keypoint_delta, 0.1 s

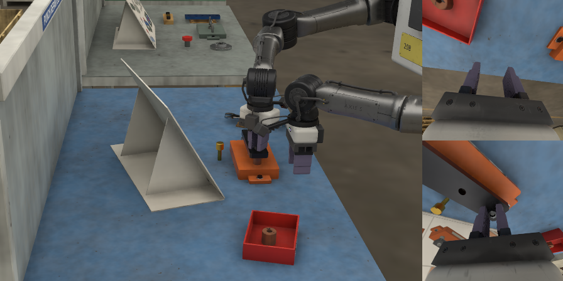R 140 699 1618, 0 100 0, 81 0 -58, 16. L 219 647 1387, 0 100 0, -8 0 100, 46. Base. Camera 787, 1 39 92, 100 -2 0

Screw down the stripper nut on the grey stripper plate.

R500500500519500496481500504 L500500500499500500499500500 B500500500
